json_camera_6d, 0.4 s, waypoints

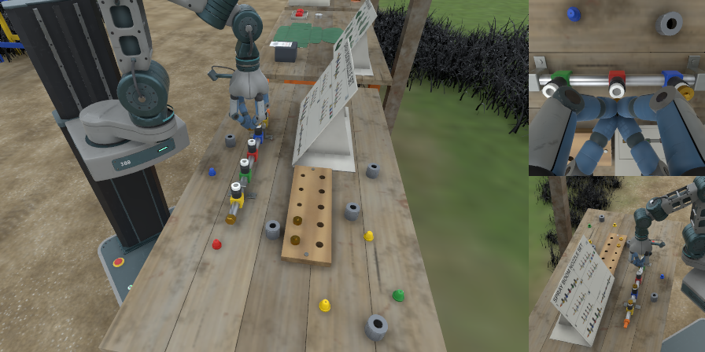R -39 -153 861, 1 76 65, 82 -38 43, 5, tips 0 -12 154, 13 0 154, 0 12 154, -11 0 154. Base. Camera 588, -2 -76 -65
{"arm": {"position": [-0.039, -0.153, 0.861], "rotation": [-0.575, -0.526, 0.627, 0.818, -0.383, 0.429], "gripper": 0.005, "thumb": [0.000, -0.012, 0.154], "index": [0.013, 0.000, 0.154], "middle": [0.000, 0.012, 0.154], "ring": [-0.011, 0.000, 0.154]}, "base": [0.000, 0.000, 0.000]}

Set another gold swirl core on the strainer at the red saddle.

{"arm": {"position": [-0.039, -0.129, 0.881], "rotation": [-0.575, -0.526, 0.627, 0.818, -0.382, 0.430], "gripper": 0.000, "thumb": [0.000, 0.003, 0.144], "index": [-0.013, 0.000, 0.136], "middle": [0.000, -0.014, 0.136], "ring": [0.015, 0.000, 0.136]}, "base": [0.000, 0.000, 0.000]}
